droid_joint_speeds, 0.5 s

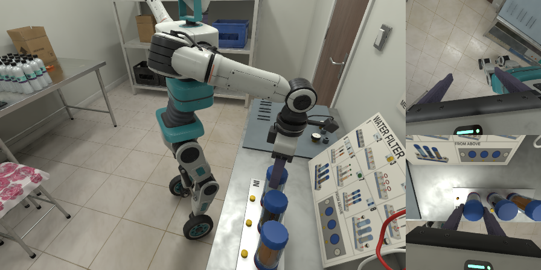R joints 61 137 -80 108 -72 76 16, 102 -623 164, -1 2 -100, -72 -70 0, 57. L joints 21 126 22 128 -35 99 -137, 222 298 377, 0 0 -100, 0 -100 0, 128. Torso joints 386. Base. Camera -235 -951 633, 27 76 -59, 93 -36 -3

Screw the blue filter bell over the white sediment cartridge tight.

[-0.27, 0.05, 0.03, 0.01, 0.17, -0.21, 1.94, 0.63, 0.00, 0.00, 0.00, 0.00, 0.00, 0.00, 0.00, 0.00, -0.001, 0.000, 0.000, 0.000]
